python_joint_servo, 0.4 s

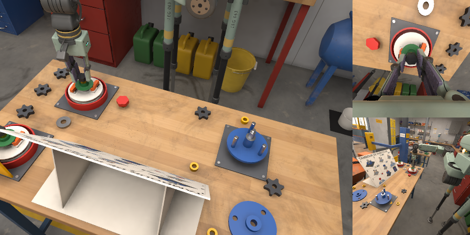R joints 96 109 -86 101 -71 90 3, 589 -339 103, 1 -1 -100, 6 -100 1, 26. Torso joints 618. Camera 1168 23 680, -63 -6 -78, -15 99 5
arm.servo_j([1.675, 1.908, -1.504, 1.765, -1.233, 1.564, 0.044])
arm.gripper.move(0.026)
torso.move(0.618)

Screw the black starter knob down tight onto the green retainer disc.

arm.servo_j([1.673, 1.932, -1.527, 1.763, -1.216, 1.545, 1.013])
arm.gripper.move(0.000)
